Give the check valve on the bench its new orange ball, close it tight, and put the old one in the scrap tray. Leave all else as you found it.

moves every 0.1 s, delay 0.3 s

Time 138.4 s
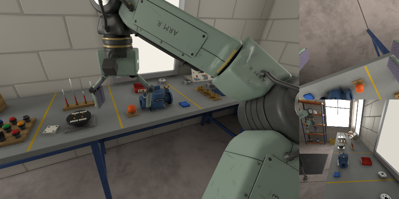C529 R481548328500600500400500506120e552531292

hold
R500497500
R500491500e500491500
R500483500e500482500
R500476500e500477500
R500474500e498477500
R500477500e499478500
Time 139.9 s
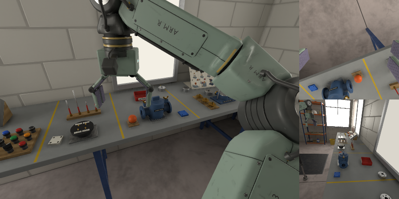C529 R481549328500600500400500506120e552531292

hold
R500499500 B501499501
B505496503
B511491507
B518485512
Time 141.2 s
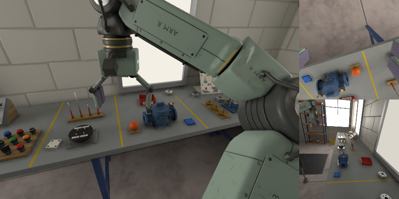C529 R481548328500600501400500506120e551531290

B553458535
B553459535
B554458536
B551460535
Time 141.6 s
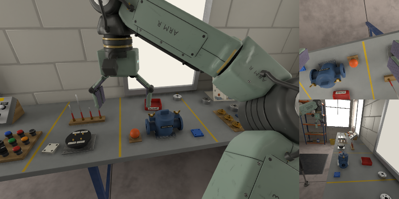C529 R481548328500600500400500506120e551531289

B548462533
B546464531
B543466528
B538469525
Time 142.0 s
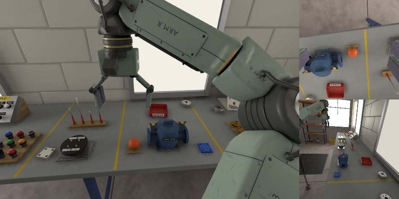C529 R481548328500600500400500507120e551531289

B534473523
B528478519
B521483515
B515487511
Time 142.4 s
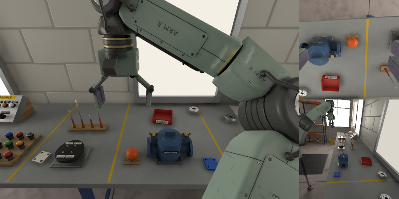C529 R481548328500600500400500506120e551531290

B510492507
hold
hold
hold
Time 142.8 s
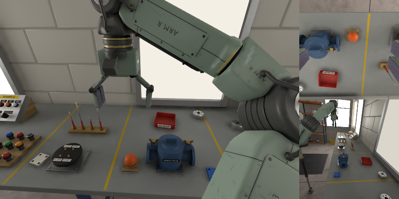C529 R481548328500600500400500506120e552531292

hold
hold
hold
hold
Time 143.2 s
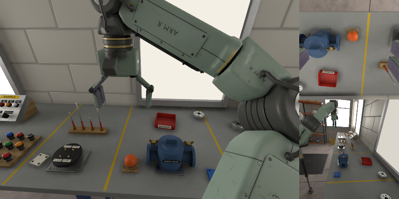C529 R481548328500600500400500506120e552531293

R505509506500511500460
R510520514500522500460
R514529521500533500460e512511498
R516535524500539500460e513514500
R518538526500542501460e513514499
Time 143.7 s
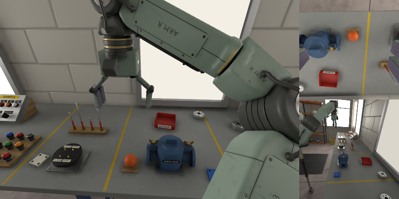C529 R482550329500600500401500512119e553531292

R518537526500542501460e512516501
R518538526500543500460e510514501
R518537526500543500460e509518505
R517535525500540500465e508516505
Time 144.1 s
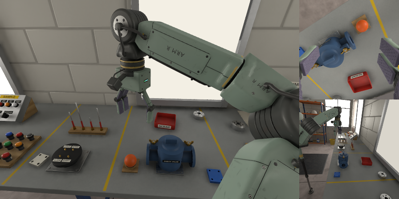C529 R489564339500600500421500562090e558535291

R515530522501535500500e505509502
R512525518501529499500
R509519513501523500500
R505510507501513500500
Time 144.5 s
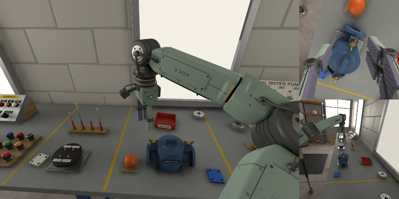C529 R496580350500600499472501596053e562543293

R502503502
R500500500500500500500
hold
R501501500500499500493
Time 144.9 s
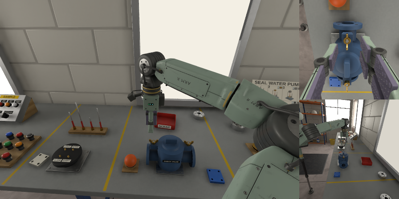C529 R501588356500600500506500600036e563544292

R505507497
R509514494500500500500
R507521495
R502526498
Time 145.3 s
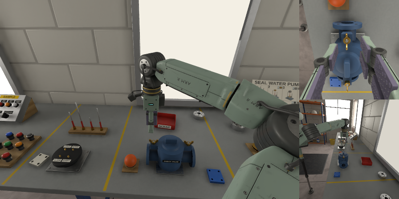C529 R501588356500600500506500600035e563544292

R500529500
R500527501
R500523500
R500517500
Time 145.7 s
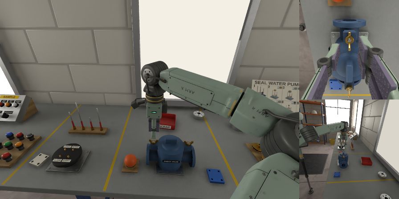C529 R503597354500600500506500600029e566548291

R500510500
hold
hold
R500499500500500500470
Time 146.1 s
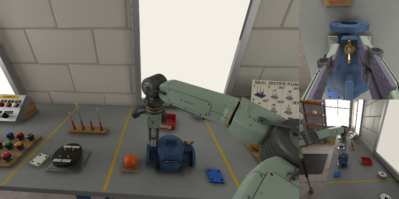C529 R503607354500600500506500600029e568552292

hold
R500500500
hold
hold
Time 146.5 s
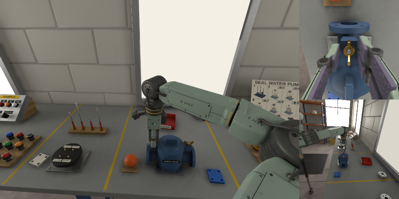C529 R503607354500600500506500600028e568552292

hold
hold
hold
R500500501501478500500
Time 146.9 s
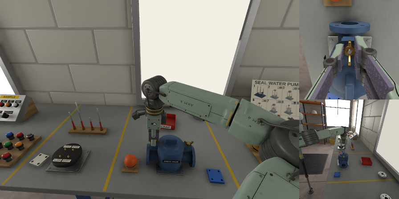C529 R503607354500600500506500600016e568552292

R500500501501457500500
R500500501500448500500
R500500501500449500522
R500500501500467501500
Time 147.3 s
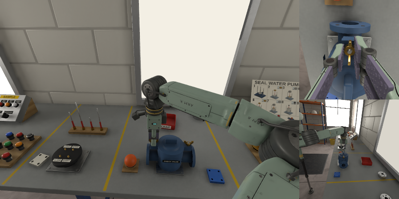C529 R503607354500600500494500600015e568553292

hold
R500500500500498500500
hold
hold
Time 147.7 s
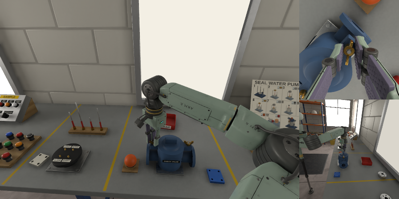C529 R503607354500600500435500576022e569560294

R500499500
R500494502
R500489507
R497491519
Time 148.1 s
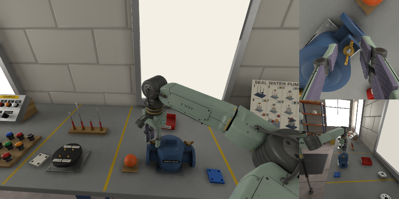C529 R503607354500600500434500575037e569560294

R493496528
R486500519
R483500506
R491498497
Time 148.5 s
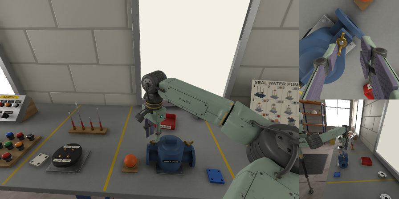C529 R502604360500600500434500575038e567559297

R502493491
R503494484
R499498480
R500504482
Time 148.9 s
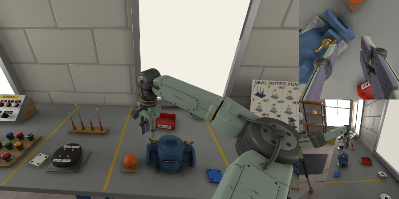C529 R498603362500600500433500575037e563558301

R505508488
R512507502
R515503514
R507500522
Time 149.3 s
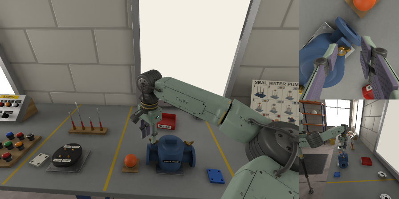C529 R499603354500600501434500575037e566557297

R496500525
R485500515
R482499504
R491496495
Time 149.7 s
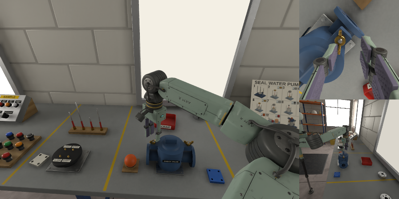C529 R503604360500600500434500575038e567559297

R502492491
R503493484
R499498479
R499504482
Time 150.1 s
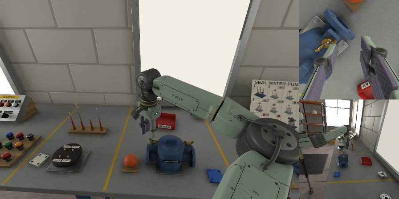C529 R499603362500600500433500575037e563558301

R504508489
R512507502
R516503514
R507500523
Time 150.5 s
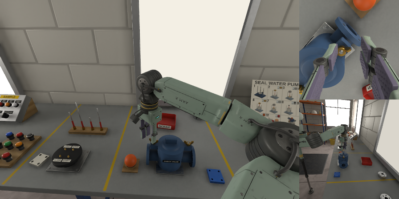C529 R499603354500600501434500575037e566557297

R495500525
R485500514
R482499504
R492496495
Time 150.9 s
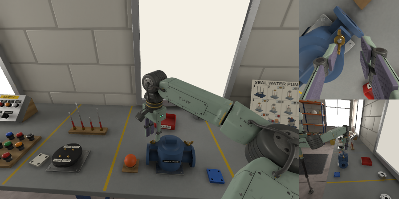C529 R503604361499600499434500575038e567559297

R502492491
R503493484
R499498480
R499504482
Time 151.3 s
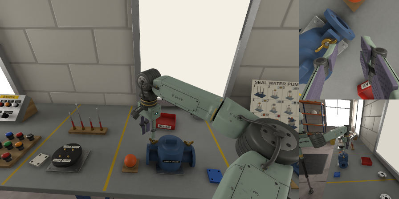C529 R499603362500600500433500575037e563558301

R504508489
R512506502
R515503514
R507500523
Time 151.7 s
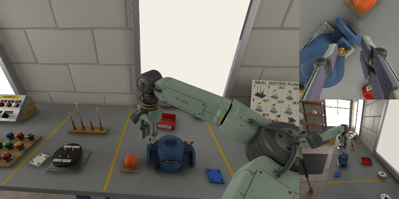C529 R499603354500600501434500575037e566558297

R496500525
R486500514
R482500504
R490496495
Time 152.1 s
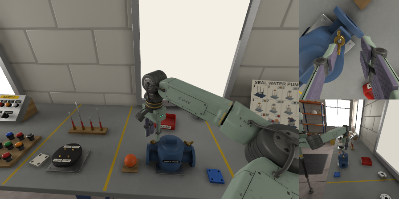C529 R503604360500600500434500575038e567559297

R502492491
R503493484
R499498480e508494488
R499504482
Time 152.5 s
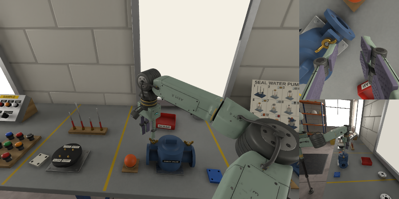C529 R498603362500600500434500575037e563558301

R504508489
R512506502
R516502514
R507500522
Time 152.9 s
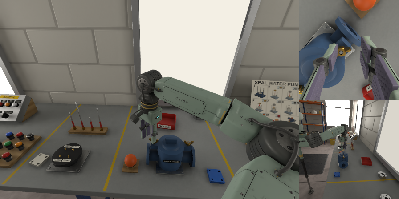C529 R499603354500600500434500575037e566557297

R495500525
R485501515
R482500504
R491496495
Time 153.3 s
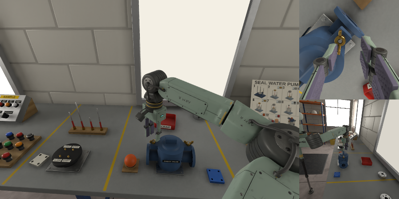C529 R503604360500600499434500575038e567558297

R501492491
R503493484
R499498479
R499504482
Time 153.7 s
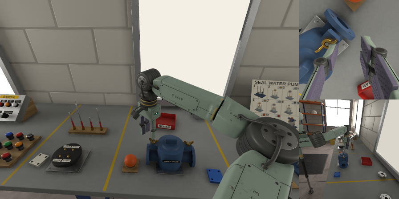C529 R498603362500600500433500575037e563557301

R504507489
R512506502
R516503514
R507501523
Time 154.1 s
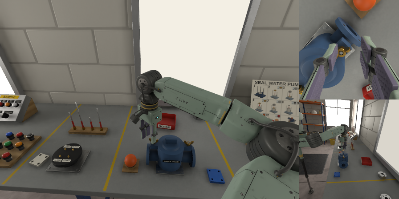C529 R499603354500600501434500575037e566557297

R495500525
R485500515
R482499504
R491496495
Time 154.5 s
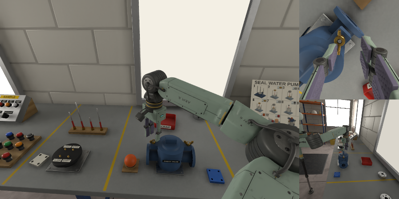C529 R503604361500600499434500575038e566559297

R502492490
R503493484
R498497480
R497500486
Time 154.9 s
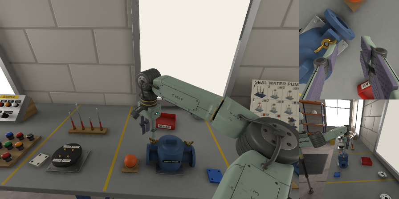C529 R499603362500600500433500575037e563558301

R499500494
hold
hold
R502504496
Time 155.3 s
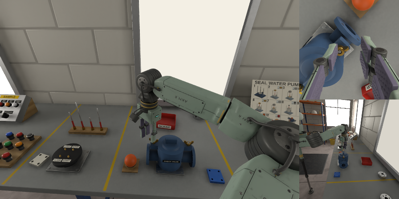C529 R498602355500600501434500575037e566557297

R505508494
R512507503
R515502514
R507500522
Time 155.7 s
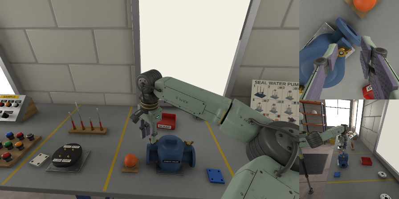C529 R499603354500600500434500575037e566557297

R496500525
R485500515
R482499504
R491496495
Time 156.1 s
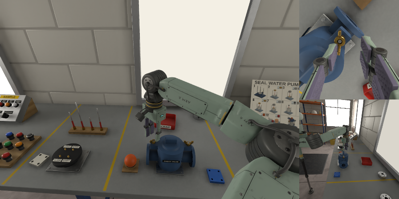C529 R503604360500600499434500575038e567559297

R502492491
R502493484
R499498479
R499504482
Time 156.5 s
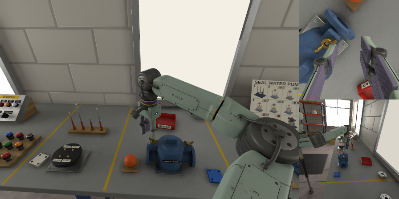C529 R499603362500600500433500575037e563558301

R504507489
R511506502
R516503514
R508501523
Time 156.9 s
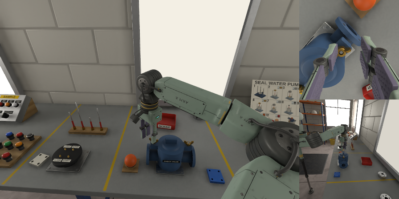C529 R499603354500600501434500575037e566557297

R496500525
R485500515
R482499503
R491496495
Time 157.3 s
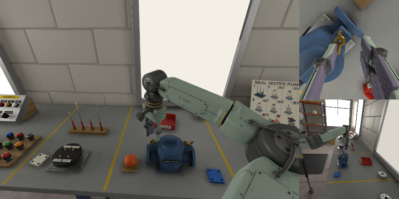C529 R503604361499600499434500575038e567559297

R501492491
R502493484
R499498480
R499504482
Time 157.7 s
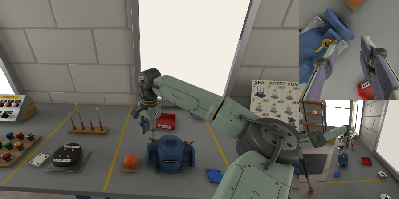C529 R499603362500600500433500575037e563558301

R504508489
R511506503
R515502515
R510500516
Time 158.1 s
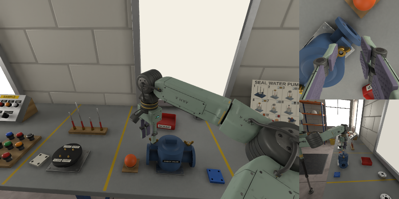C529 R499603354500600501434500575037e566557297

R504500510
R500500495
R500501483
R500505485
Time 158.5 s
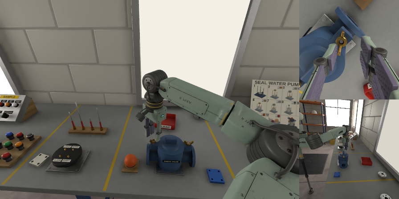C529 R503604359499600500434500575037e567559296

R499508493
R499507499
hold
hold
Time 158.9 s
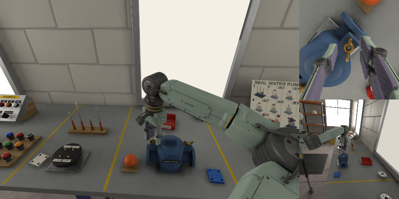C529 R503605354500600500434500575037e569559294

R500500500500500500477
hold
hold
hold
hold
